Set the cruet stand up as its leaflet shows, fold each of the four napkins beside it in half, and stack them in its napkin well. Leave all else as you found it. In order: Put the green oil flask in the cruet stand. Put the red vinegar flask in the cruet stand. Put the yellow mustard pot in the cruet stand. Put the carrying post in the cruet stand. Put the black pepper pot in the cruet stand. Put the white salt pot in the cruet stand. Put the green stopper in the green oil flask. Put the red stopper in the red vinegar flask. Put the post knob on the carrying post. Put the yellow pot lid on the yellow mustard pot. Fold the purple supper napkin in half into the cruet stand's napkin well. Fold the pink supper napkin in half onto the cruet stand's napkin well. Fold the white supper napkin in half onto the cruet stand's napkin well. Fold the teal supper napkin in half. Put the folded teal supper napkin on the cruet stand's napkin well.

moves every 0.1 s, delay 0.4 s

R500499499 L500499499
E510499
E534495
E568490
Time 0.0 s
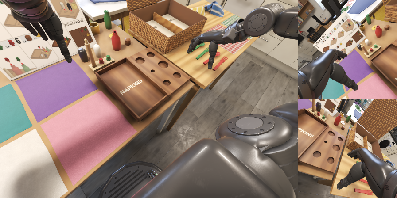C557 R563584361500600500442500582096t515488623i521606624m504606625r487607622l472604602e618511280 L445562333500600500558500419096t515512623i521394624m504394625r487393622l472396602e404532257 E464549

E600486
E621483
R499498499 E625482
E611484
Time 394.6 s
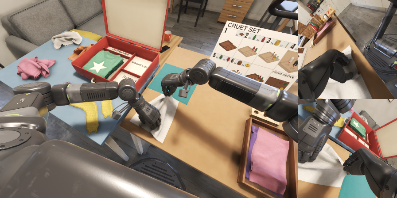C557 R522628344500600501417500556000t514542625i522552626m503550627r487547622l472549609e601573280 L498648313497600502414496551031t515476624i521431626m504430625r487430622l472429610e405588312 E520554

Lm500502499
L500500500501500501500
L499499500502501503500
L499499500503502505500i500499501
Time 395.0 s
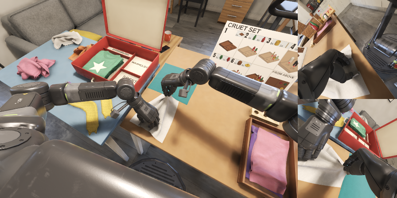C557 R523628344500600501417500556000t514542625i522552626m503550627r487547622l472549609e601573280 L496648314497600502414496551029t515476624i521434625m504429626r487430622l472429610e404587312 E520554

L499499501503503506500m500500501
L497499503504504507500
L495499504505505507500
L494500505505506506500
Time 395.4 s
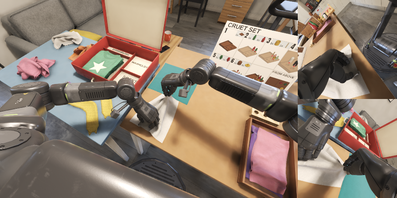C557 R523628344500600501417500556000t514542625i522552626m503550627r487547622l472549609e601573280 L496648314495600504414494551030t515476624i521431625m504431625r487430622l472429610e405587312 E520554

L494500505504506506500i500505499
L494500506503506505500
L494499506502506503500i500505499
L494498506502506502500i500504499
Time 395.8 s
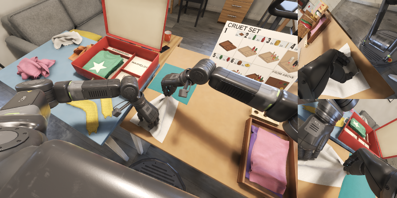C557 R522628344500600501417500556000t514542625i522552626m503550627r487547622l472549609e601573280 L495647315487599509418484555032t515476624i521427626m504431626r487430622l472429610e407587315 E520554

L495498505501506501500i500501500
L495499505500506501500i500499500
L496500505500506500500i500498501
L497500503
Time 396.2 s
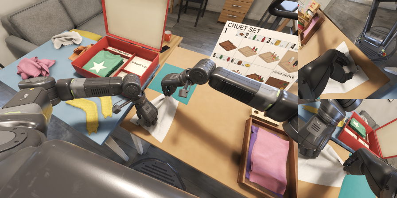C557 R522628344500600500417500556000t514542625i522552626m503550627r487547622l472549609e601573280 L492647318482597514424477561030t515476624i521431625m504431626r487430622l472429610e409586316 E520554

L499499501
hold
hold
hold
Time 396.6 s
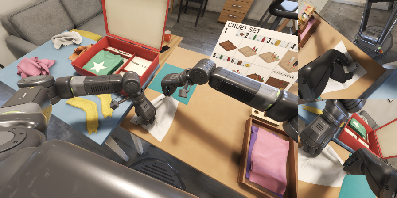C557 R522628344500600501417500556000t514542625i522552626m503550627r487547622l472549609e601573280 L490647321483597517430476567030t515476624i521432625m504431626r487430622l472429610e409585317 E520554

Li500500499
L500498499t500501500i500499499m500499499r500499500l500498500
L500496498
L501494497501500501500t500505500i500495500m500495500r500495500l500495500
L502493496501497501500t500504500
L502495496500495500500t500505500i500495500m500494500r500494500l500495500
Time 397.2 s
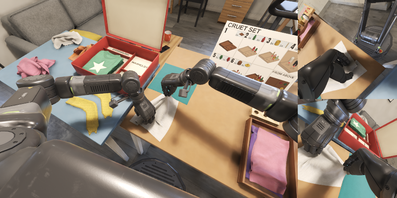C557 R523628344500600500417500556000t514542625i522552626m503550627r487547622l472549609e601573280 L490647321483597517431476568030t515476624i521431626m504431626r487430622l472429610e409585317 E520554

L502497495500493500500t500505500i500495500m500494500r500495500l500495500
L503499495500494500500t500505500r500496500
L503500495500494500500t500505500i500496500m500496500r500496500l500496499
L503502496500496500500
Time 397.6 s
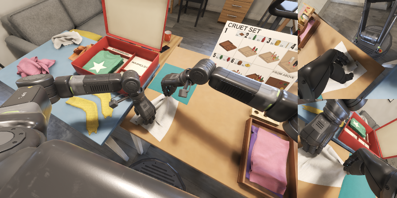C557 R522628344500600500417500556000t514542625i522552626m503550627r487547622l472549609e601573280 L490645320482597517430475567038t515479624i521427625m504427625r487426622l472424610e409584317 E520554

L502502497500497500500
L501502498l500499500
hold
hold
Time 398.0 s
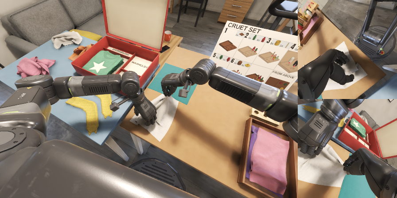C557 R523628344500600500417500556000t514542625i522552626m503550627r487547622l472549609e601573280 L491645319481597515424475560048t515485624i521422625m504421625r487421622l472419610e408585316 E520554

L501499499
hold
hold
L500500499
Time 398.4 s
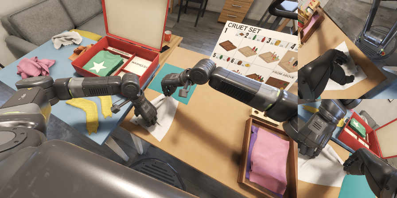C557 R523628344500600500417500556000t514542625i522552626m503550627r487547622l472549609e601573280 L491646318480597515422476558052t515487624i521420625m504420625r487420622l472417609e408585316 E520554

L500501499
hold
L500501499
L499501500500501500500i500499501
L498500502500503500500
L496500504500504500500
L495500505500505500500
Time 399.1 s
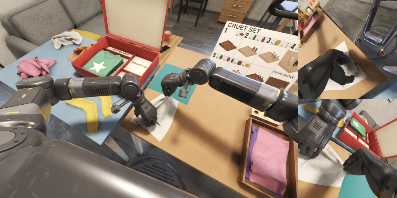C557 R523628344500600501417500556000t514542625i522552626m503550627r487547622l472549609e601573280 L491646318481597515422476558052t515487624i521420625m504420625r487420622l472417609e408585316 E520554

L494500506500506500500
L494500507500506500500
L494499508500506500500i500504500
L494499508500506499500
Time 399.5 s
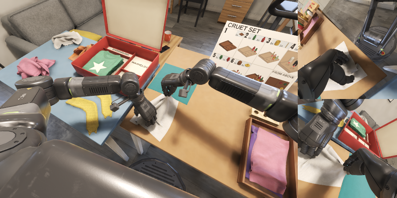C557 R522628344500600501417500556000t514542625i522552626m503550627r487547622l472549609e601573280 L490646319482597515425477562053t515487624i521417626m504420625r487420622l472417609e408585316 E520554

L495498507500506499500i500504499
L496498506500506500500i500501499
L496499507499506500500i500499500
L496500506499506499500
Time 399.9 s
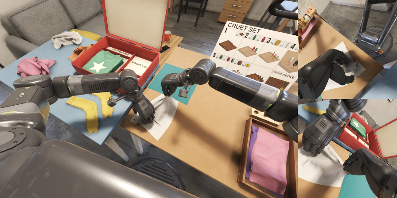C557 R522628344500600500417500556000t514542625i522552626m503550627r487547622l472549609e601573280 L488646323485598515431478569052t515487624i521420626m504420625r487420622l472417609e407584316 E520554

L497500506499506499500
L497501505500505500500
L498501505500504500500
L498500503
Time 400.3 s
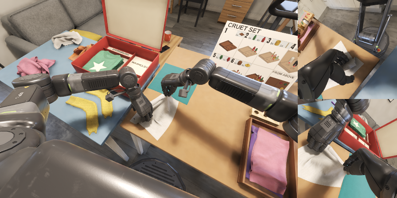C557 R523628344500600501417500556000t514542625i522552626m503550627r487547622l472549609e601573280 L486646326487598515436480574052t515487624i521420625m504420625r487420622l472417609e407583317 E520554

L499500502500501500500
Li500503500
hold
Li500504499
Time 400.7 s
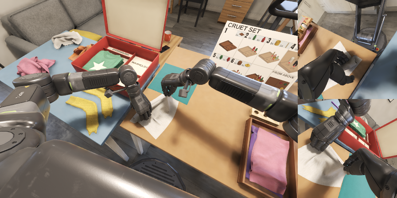C557 R523628344500600501417500556000t514542625i522552626m503550627r487547622l472549609e601573280 L485646328489598515441481579053t515487624i521418626m504420625r487420622l472417609e408583317 E520554

R500498499500501500500 L500500499501500500500
R500496499 L499500498502500498500
R499494499500502500500 L499499498503500495500i500500501
R499493499500503500500 L498499498504500493500i500499501
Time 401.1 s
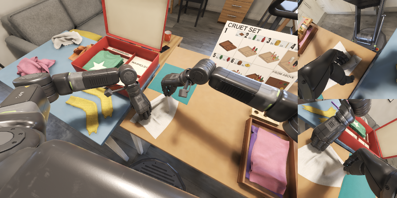C557 R523628344500600500417500556000t514542625i522552626m503550627r487547622l472549609e601573280 L485646328489598515442482579053t515487624i521418626m504420625r487420622l472417609e408583317 E520554

R499492499500504500500 L498499497505500492500
R499491499500504500500 L498500497506500491500
R498490500500505500500 L498500498506500490500i500498500
R498490500501505500500 L498500498506500490500
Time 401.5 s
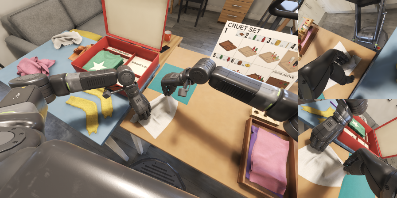C557 R522627344500600500419500558000t514542625i522552626m503550627r487547622l472549609e601573280 L485646328494598518441482578052t515487624i521421625m504420625r487420622l472417609e406583316 E520554

R498490500501504501500 L498500498507499491500
R499491499500504500500 L499501498507499491500
R499492499500504500500 L499501498506500491500i500498500
R499492500500504500500 L499501498505500492500
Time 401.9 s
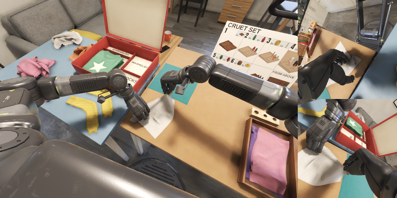C557 R521624345500600500423500563000t514542625i522552626m503550627r487547622l472549609e601571281 L484646328507597525438484577052t515487624i521421625m504420625r487419622l472417609e399581311 E520554

R500493500500503500500 L499501499504500494500i500497500
R500494500500502500500 L500501499503500495500
R500496499 L501500499502500497500i500497500
L501500499
